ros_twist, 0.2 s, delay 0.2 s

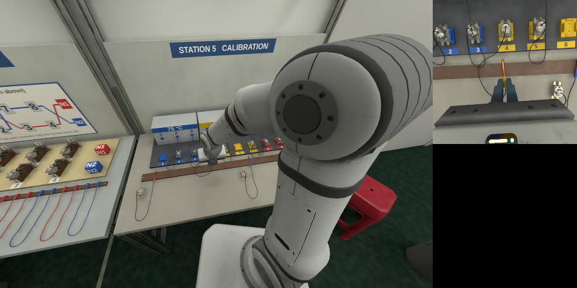R 405 218 83, 23 8 -97, 30 -95 -1, 6. Base. Head 5 46. Camera 2 157 637, 69 6 -72, 9 -100 0

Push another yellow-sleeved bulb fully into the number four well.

twist: {linear: {x: 0.213, y: 0.046, z: 0.012}, angular: {x: -0.10, y: 0.26, z: -0.07}}
gripper: {position: 0.000}
cmd_vel: {linear: {x: 0.000, y: 0.000}, angular: {z: 0.00}}
head: {pan: 0.00, tilt: 0.00}
